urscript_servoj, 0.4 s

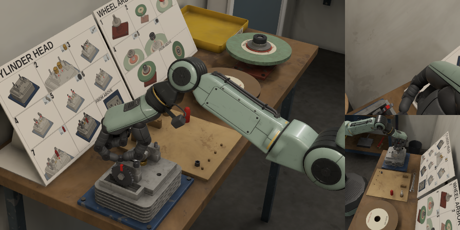R joints -15 18 91 21 -73 -30, 643 245 110, 5 6 -100, 70 71 8, 0, tips 19 41 129, 26 68 131, 8 54 76, -13 51 67. Torso joints 774. Camera -163 904 918, 59 -60 -55, -69 -72 5
servoj([-0.2635, 0.3177, 1.5832, 0.3669, -1.2739, -0.5261])
rq_move(254)
set_thumb([0.019, 0.041, 0.129])
set_index([0.026, 0.068, 0.131])
set_middle([0.008, 0.054, 0.076])
set_ring([-0.013, 0.051, 0.067])
set_torso([0.774])

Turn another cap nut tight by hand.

servoj([-0.2778, 0.3066, 1.5996, 0.2892, -1.2489, -0.4147])
rq_move(255)
set_thumb([0.027, 0.062, 0.117])
set_index([0.028, 0.050, 0.119])
set_middle([0.008, 0.053, 0.076])
